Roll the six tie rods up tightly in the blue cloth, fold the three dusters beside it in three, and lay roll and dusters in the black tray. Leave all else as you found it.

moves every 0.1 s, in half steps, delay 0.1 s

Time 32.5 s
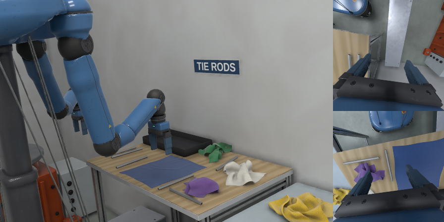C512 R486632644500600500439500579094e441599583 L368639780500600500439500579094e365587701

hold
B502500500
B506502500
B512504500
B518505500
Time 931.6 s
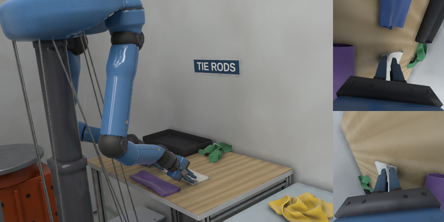C512 R518668646556571544444571457018e451592557 L484668694556571543556430544021e378597680

R496490498499500502504 L495490498500500500504
R489486491497500503500 L488486492498500504500
R483480488495500506503 L483480488495500506504
R489476495492500512500 L487476494492500512500
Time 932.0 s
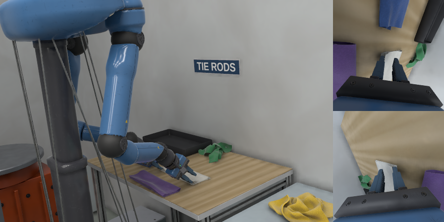C512 R516665645555572542443569455029e451592555 L483665693554572542557431544029e376597680

R499476506488500517500 L497476507488500517500
R514476524484500521500 L510476522484498521500
R523476537481500524500 L518476532481498524500
R530474542480500526500 L525474537480500526500
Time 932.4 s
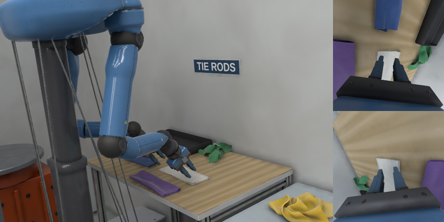C512 R517660648544583534434556449028e450593559 L482660695543583534566445551029e377597677

R530474542479500528503 L525474537479502528503
R528474541479500528500 L521474536479502528500
R525474537479500528500 L519474535482500527500
R522476534481500524500 L518476532483498523500
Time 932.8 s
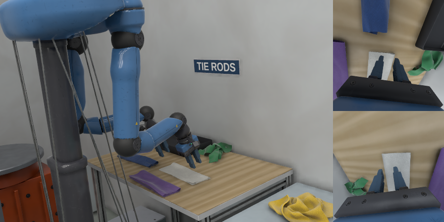C512 R523654657525595520425532442030e460599578 L487654704526595519575468558032e392600674

R518478528483500519500 L515480526485500519500
R511486516491500511500 L508486517492500512500
hold
hold
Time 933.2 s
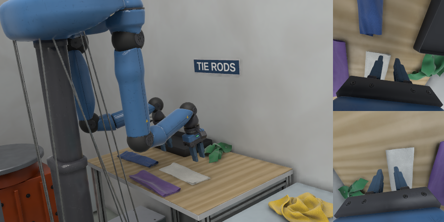C512 R526651662514598511422518439031e470601592 L490650709514598511578482560032e406601677

L497500497500500500500
hold
hold
hold
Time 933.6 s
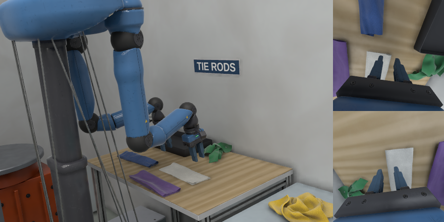C512 R526650662514598511422518439031e470601592 L490650708514598511578482560032e406601677

L502500501
hold
hold
hold
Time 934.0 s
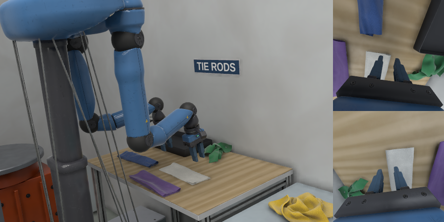C512 R526650662514598511422518439031e470601592 L490651709514598511578482560032e406601677

B503500500
B509500500
B517500500
B521500500
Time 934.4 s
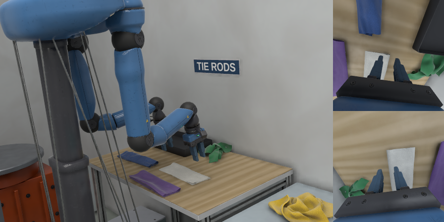C512 R527650663514598511422518439031e471601593 L492650710514598511578482560032e408601678

B519500501
B511500501
L496498498
hold
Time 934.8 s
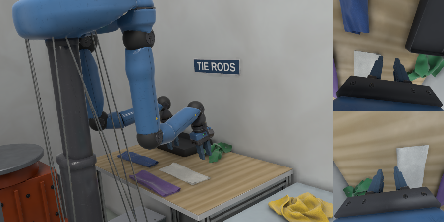C512 R535651669513599511422517439031e477601598 L499651715513599510578483560032e414601683

hold
hold
hold
hold
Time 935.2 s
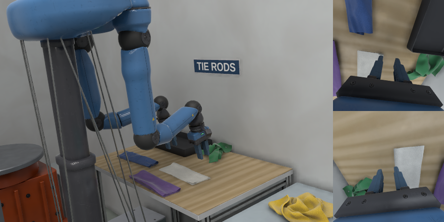C512 R532650667514598511423518439031e477601598 L496650714514598511578482560032e413601683

hold
hold
hold
R496498500500502500500 L496496500500500500503
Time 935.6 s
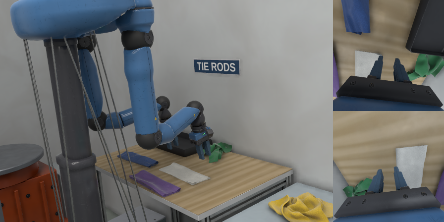C512 R534651668514598511423518439031e477601598 L498651715514598511578482560032e414601683

R503500517499512502500 L494496513499500502500
R511502534498522504500 L492498527497500503506
R515504544499528506500 L490498537496500505500
R515506546499532506500 L488498541498500505504
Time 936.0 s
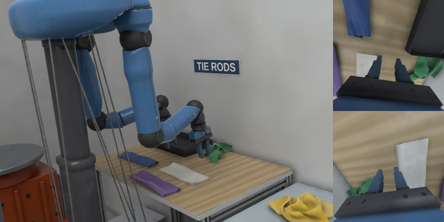C512 R534651672513599509416516449031e480601602 L496650718512599509578485561038e414601683

R513504545499532506500 L487496540498500505500
R511502544499532506500 L484494537496500505500
R509502543499532506500 L485494533496500505500
R511504544498530505500 L489496530498500504500
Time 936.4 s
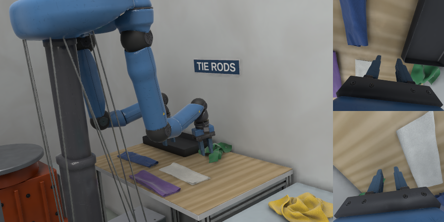C512 R537652683510599505405511471031e486599612 L493649727509599506579490561042e417601685

R513504545498530505500 L494500519
R513504545499532506500 L498500505499500502503
R512506542499532506500
R511506540500532504500
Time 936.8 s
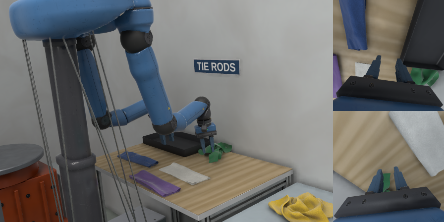C512 R540653693506600501400506495031e493596623 L491649730507600505579492561042e419600687

R508508536500530504500
R507512534500528504500 L500500500501500498503
R508518532500516504500 L500500500
R507522529
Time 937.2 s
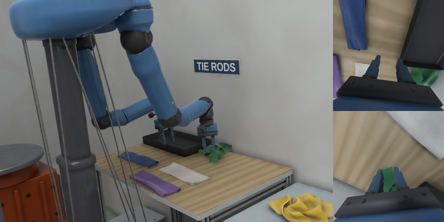C512 R542656701503600500401503517031e498591632 L491649730508600505579491561045e419600687

R505526524500500500500
R503526517
R501514507
hold
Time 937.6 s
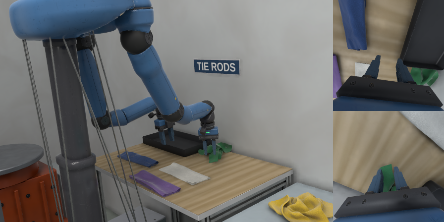C512 R543662705502600499402502517031e501587638 L491649730508600505579491561045e418600687

hold
hold
hold
hold
R501510503
